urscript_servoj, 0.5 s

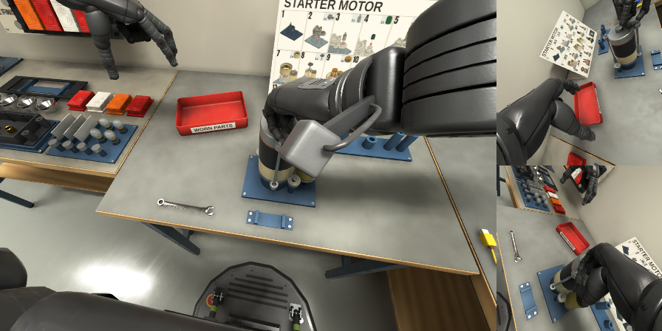R joints 117 34 -77 135 79 -75 66, 348 1 1017, 8 8 -99, 74 66 11, 0, tips 16 35 106, 19 56 108, 7 43 69, -10 41 62, -21 40 56. L joints 105 66 -63 101 111 -86 -14, 458 276 1064, 0 -1 -100, -57 82 -1, 94, tips 15 8 124, 24 -101 125, 6 -102 125, -10 -41 66, -21 -39 59. Torso joints 196. Base. Camera 140 13 1266, 53 12 -84, 17 -98 -3
servoj([2.0486, 0.5943, -1.3459, 2.3524, 1.3777, -1.3046, 1.1487]) # right
rq_move(255) # right
set_thumb([0.016, 0.035, 0.106]) # right
set_index([0.019, 0.056, 0.108]) # right
set_middle([0.007, 0.043, 0.069]) # right
set_ring([-0.010, 0.041, 0.062]) # right
set_little([-0.021, 0.040, 0.056]) # right
servoj([1.8406, 1.1574, -1.1011, 1.7671, 1.9312, -1.4976, -0.2453]) # left
rq_move(4) # left
set_thumb([0.015, 0.008, 0.124]) # left
set_index([0.024, -0.101, 0.125]) # left
set_middle([0.006, -0.102, 0.125]) # left
set_ring([-0.010, -0.041, 0.066]) # left
set_little([-0.021, -0.039, 0.059]) # left
set_torso([0.196])
set_base([0.000, 0.000, 0.0000])

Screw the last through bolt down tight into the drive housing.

servoj([2.1056, 0.5159, -1.3742, 2.3697, 1.3259, -1.4332, 1.4042]) # right
set_thumb([0.018, 0.037, 0.104]) # right
set_index([0.019, 0.053, 0.106]) # right
servoj([1.8408, 1.1572, -1.1007, 1.7648, 1.9315, -1.4981, -0.2470]) # left
set_little([-0.021, -0.040, 0.059]) # left
set_base([0.000, 0.000, 0.0001])
